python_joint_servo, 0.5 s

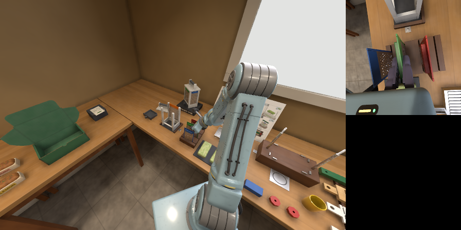R joints 37 29 7 127 66 39 32, 494 -134 132, 50 39 -78, 61 -79 0, 8. Torso joints 510. Base. Head -17 41. Camera 21 159 706, 72 -22 -66, -30 -95 0
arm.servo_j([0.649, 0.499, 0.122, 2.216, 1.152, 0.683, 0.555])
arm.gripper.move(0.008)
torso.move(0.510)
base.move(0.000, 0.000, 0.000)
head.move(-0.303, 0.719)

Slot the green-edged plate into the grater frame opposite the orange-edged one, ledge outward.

arm.servo_j([0.599, 0.346, 0.060, 2.160, 0.893, 0.805, 0.825])
arm.gripper.move(0.000)
